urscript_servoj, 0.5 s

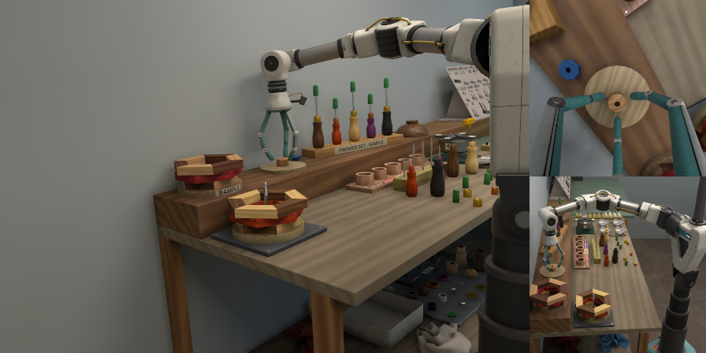R joints 106 48 -118 54 -72 82 87, 655 -418 134, -1 0 -100, -10 99 0, 56, tips 0 -35 200, 30 17 200, -29 17 200. Torso joints 378. Base. Camera 78 956 403, 41 -88 -22, -91 -41 -7
servoj([1.8440, 0.8316, -2.0622, 0.9500, -1.2595, 1.4290, 1.5217])
rq_move(174)
set_thumb([0.000, -0.035, 0.200])
set_index([0.030, 0.017, 0.200])
set_middle([-0.029, 0.017, 0.200])
set_torso([0.378])
set_base([0.000, 0.000, 0.0000])

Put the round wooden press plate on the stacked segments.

servoj([1.8259, 0.8367, -2.0617, 0.9623, -1.2679, 1.3985, 1.5301])
rq_move(176)
set_thumb([0.000, -0.033, 0.200])
set_index([0.028, 0.017, 0.200])
set_middle([-0.028, 0.016, 0.200])
